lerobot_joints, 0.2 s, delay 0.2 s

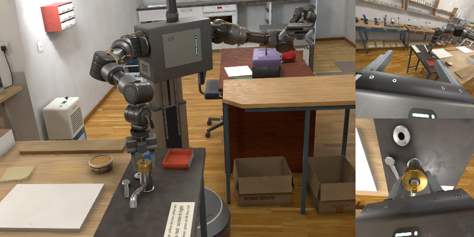R joints 95 42 -115 62 -72 13 131, 601 -469 102, 0 0 -100, 34 94 0, 55. L joints 46 65 -7 104 -61 32 -107, 534 344 449, 44 -88 -17, -90 -44 -4, 110. Torso joints 812. Base. Camera 1802 -944 800, -82 43 -37, 49 87 -8
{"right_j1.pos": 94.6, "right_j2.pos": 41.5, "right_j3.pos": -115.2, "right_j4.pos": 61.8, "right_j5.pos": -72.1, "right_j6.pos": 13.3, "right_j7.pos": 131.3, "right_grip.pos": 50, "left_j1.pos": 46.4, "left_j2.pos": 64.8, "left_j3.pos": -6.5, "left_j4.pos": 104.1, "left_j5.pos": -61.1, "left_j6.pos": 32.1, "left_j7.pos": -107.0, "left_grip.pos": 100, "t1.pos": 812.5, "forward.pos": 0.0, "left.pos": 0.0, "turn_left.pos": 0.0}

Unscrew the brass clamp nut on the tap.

{"right_j1.pos": 99.4, "right_j2.pos": 40.7, "right_j3.pos": -125.7, "right_j4.pos": 65.5, "right_j5.pos": -65.2, "right_j6.pos": 18.6, "right_j7.pos": 84.7, "right_grip.pos": 41, "left_j1.pos": 46.7, "left_j2.pos": 64.9, "left_j3.pos": -6.5, "left_j4.pos": 104.2, "left_j5.pos": -61.2, "left_j6.pos": 32.1, "left_j7.pos": -106.8, "left_grip.pos": 100, "t1.pos": 810.8, "forward.pos": -0.1, "left.pos": 0.0, "turn_left.pos": 0.0}
